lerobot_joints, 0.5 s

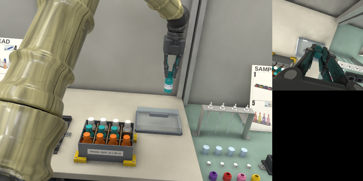R joints 136 22 -47 74 22 -61 -35, 664 -819 214, 1 -1 -100, -39 -92 1, 19. Torso joints 592. Camera -192 -316 639, 81 -34 -47, -35 -93 7
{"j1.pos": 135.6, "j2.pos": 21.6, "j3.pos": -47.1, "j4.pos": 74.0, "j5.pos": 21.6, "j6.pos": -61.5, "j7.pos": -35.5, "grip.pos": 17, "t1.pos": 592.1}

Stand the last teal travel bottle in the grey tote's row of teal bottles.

{"j1.pos": 144.0, "j2.pos": 13.6, "j3.pos": -47.9, "j4.pos": 95.5, "j5.pos": 22.7, "j6.pos": -52.1, "j7.pos": -38.9, "grip.pos": 0, "t1.pos": 592.5}
